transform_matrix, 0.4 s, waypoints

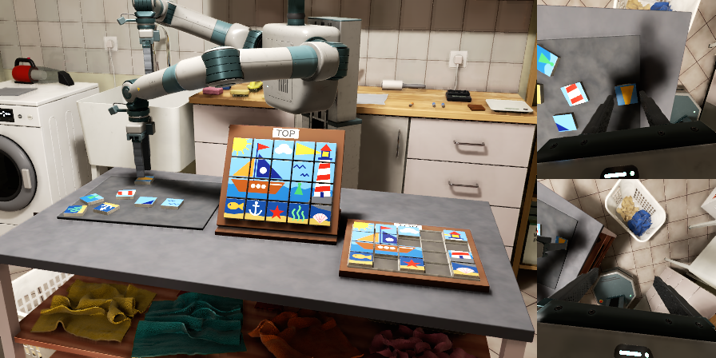R 508 -280 300, 0 0 -100, -36 -93 0, 128. L 652 23 49, -1 0 -100, -57 -82 1, 60. Base. Camera 1128 1608 610, -48 -81 -35, -86 51 0
right matrix: 0.932 -0.362 -0.004 0.508 -0.362 -0.932 0.001 -0.280 -0.004 0.000 -1.000 0.300; gripper: 0.128
left matrix: 0.823 -0.569 -0.009 0.652 -0.569 -0.823 0.000 0.023 -0.007 0.005 -1.000 0.049; gripper: 0.060
base: 0.000 0.000 0.000

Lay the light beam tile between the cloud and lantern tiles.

right matrix: 0.935 -0.354 -0.004 0.509 -0.354 -0.935 0.003 -0.280 -0.004 -0.001 -1.000 0.300
left matrix: 0.823 -0.569 -0.004 0.651 -0.569 -0.823 -0.002 0.024 -0.002 0.004 -1.000 0.028
base: 0.000 0.001 -0.001
